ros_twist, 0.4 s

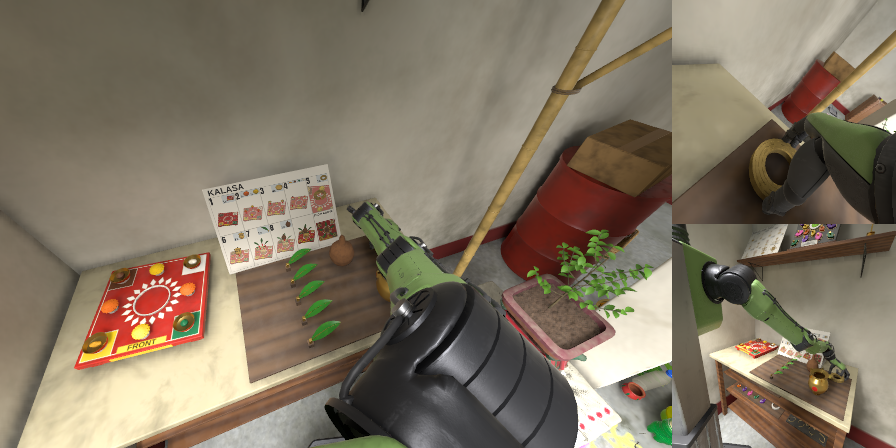R 387 -670 795, -1 -1 -100, -30 -96 1, 83, tips 15 -1 124, 24 97 125, 6 97 125, -10 40 61. Base. Head -50 45. Camera 103 -63 1531, 46 -54 -71, -77 -64 0

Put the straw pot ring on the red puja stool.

twist: {linear: {x: 0.101, y: 0.054, z: 0.153}, angular: {x: -0.03, y: 0.04, z: 0.16}}
gripper: {position: 0.068}
thumb: {thumb_x: 0.000, thumb_y: 0.000, thumb_z: 0.000}
index: {index_x: 0.000, index_y: 0.000, index_z: 0.000}
middle: {middle_x: 0.000, middle_y: 0.000, middle_z: 0.000}
ring: {ring_x: 0.000, ring_y: 0.001, ring_z: -0.004}
cmd_vel: {linear: {x: 0.000, y: 0.000}, angular: {z: 0.000}}
head: {pan: 0.00, tilt: 0.00}
